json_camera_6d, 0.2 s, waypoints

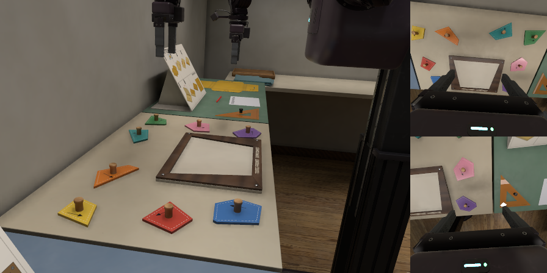R 111 -287 1196, -5 94 33, 16 -32 93, 110. L -107 -236 887, -5 94 33, 16 -32 93, 110. Base. Camera 384, 5 -94 -33
{"right": {"position": [0.111, -0.287, 1.196], "rotation": [-0.987, -0.096, 0.133, 0.157, -0.322, 0.934], "gripper": 0.110}, "left": {"position": [-0.107, -0.236, 0.887], "rotation": [-0.986, -0.097, 0.133, 0.158, -0.322, 0.933], "gripper": 0.110}, "base": [0.000, 0.000, 0.000]}

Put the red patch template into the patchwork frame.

{"right": {"position": [0.111, -0.285, 1.199], "rotation": [-0.989, -0.097, 0.114, 0.140, -0.326, 0.935], "gripper": 0.070}, "left": {"position": [-0.106, -0.233, 0.886], "rotation": [-0.985, -0.099, 0.142, 0.166, -0.320, 0.933], "gripper": 0.070}, "base": [0.000, 0.000, 0.000]}
